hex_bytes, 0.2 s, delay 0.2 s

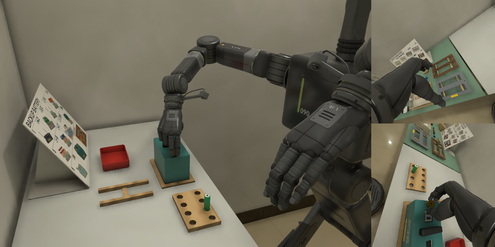R -35 502 871, -1 100 1, -11 1 -99, 16, tips 15 30 124, 24 62 126, 7 60 126, -10 43 56, -22 42 51. L 183 287 393, 0 100 0, 91 0 42, 96, tips 15 12 123, 21 -106 124, 4 -106 125, -13 -107 122, -28 -104 102. Base. Camera 627, 0 42 91, 100 0 0

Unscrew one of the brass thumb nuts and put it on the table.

7FC8138027FC7F82F7FCF80C7ED8097FC7EF8008017E77FC8008008008008008007FA7FF802800800800000800800800800800800800800800800800800800800800800800800
